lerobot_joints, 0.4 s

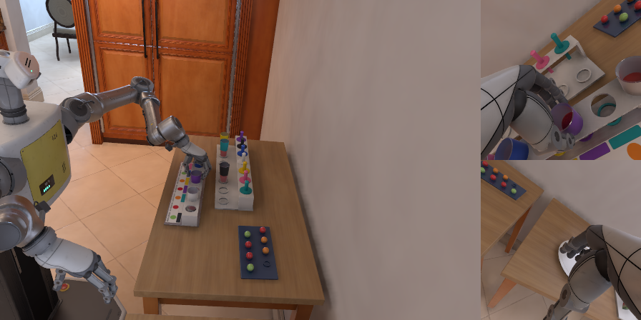R joints -15 89 38 130 -97 78 -143, 407 -388 226, 0 0 -100, 100 0 0, 104, tips 9 -10 133, 25 112 135, 7 113 135, -11 113 131. L joints 46 82 -61 138 39 -70 82, 547 310 90, 0 0 -100, -100 -7 0, 45, tips 13 -18 134, 26 -79 135, 7 -79 135, -11 -46 61. Torso joints 706. Base. Camera 728 -884 908, 0 86 -52, 99 6 10
{"right_j1.pos": -14.7, "right_j2.pos": 88.8, "right_j3.pos": 37.6, "right_j4.pos": 130.1, "right_j5.pos": -96.9, "right_j6.pos": 78.3, "right_j7.pos": -143.5, "right_grip.pos": 100, "right_thumb_x.pos": 8.8, "right_thumb_y.pos": -10.0, "right_thumb_z.pos": 133.1, "right_index_x.pos": 24.9, "right_index_y.pos": 112.2, "right_index_z.pos": 134.9, "right_middle_x.pos": 6.5, "right_middle_y.pos": 112.7, "right_middle_z.pos": 135.3, "right_ring_x.pos": -11.4, "right_ring_y.pos": 113.1, "right_ring_z.pos": 131.3, "left_j1.pos": 46.2, "left_j2.pos": 82.1, "left_j3.pos": -61.1, "left_j4.pos": 138.0, "left_j5.pos": 38.9, "left_j6.pos": -69.7, "left_j7.pos": 81.8, "left_grip.pos": 43, "left_thumb_x.pos": 13.3, "left_thumb_y.pos": -18.0, "left_thumb_z.pos": 133.6, "left_index_x.pos": 26.0, "left_index_y.pos": -79.2, "left_index_z.pos": 135.5, "left_middle_x.pos": 6.6, "left_middle_y.pos": -78.8, "left_middle_z.pos": 135.3, "left_ring_x.pos": -11.0, "left_ring_y.pos": -46.2, "left_ring_z.pos": 60.9, "t1.pos": 706.2, "forward.pos": 0.0, "left.pos": 0.0, "turn_left.pos": 0.0}

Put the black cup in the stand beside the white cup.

{"right_j1.pos": -14.7, "right_j2.pos": 88.8, "right_j3.pos": 37.6, "right_j4.pos": 130.2, "right_j5.pos": -96.9, "right_j6.pos": 78.3, "right_j7.pos": -143.5, "right_grip.pos": 100, "right_thumb_x.pos": 8.8, "right_thumb_y.pos": -9.9, "right_thumb_z.pos": 133.1, "right_index_x.pos": 24.9, "right_index_y.pos": 112.2, "right_index_z.pos": 134.9, "right_middle_x.pos": 6.5, "right_middle_y.pos": 112.7, "right_middle_z.pos": 135.4, "right_ring_x.pos": -11.4, "right_ring_y.pos": 113.0, "right_ring_z.pos": 131.4, "left_j1.pos": 49.6, "left_j2.pos": 84.2, "left_j3.pos": -58.9, "left_j4.pos": 138.7, "left_j5.pos": 44.9, "left_j6.pos": -70.6, "left_j7.pos": 80.0, "left_grip.pos": 63, "left_thumb_x.pos": 11.7, "left_thumb_y.pos": -9.4, "left_thumb_z.pos": 133.6, "left_index_x.pos": 26.0, "left_index_y.pos": -90.5, "left_index_z.pos": 135.5, "left_middle_x.pos": 6.6, "left_middle_y.pos": -91.1, "left_middle_z.pos": 135.4, "left_ring_x.pos": -10.9, "left_ring_y.pos": -43.8, "left_ring_z.pos": 70.6, "t1.pos": 706.2, "forward.pos": 0.0, "left.pos": 0.0, "turn_left.pos": 0.0}
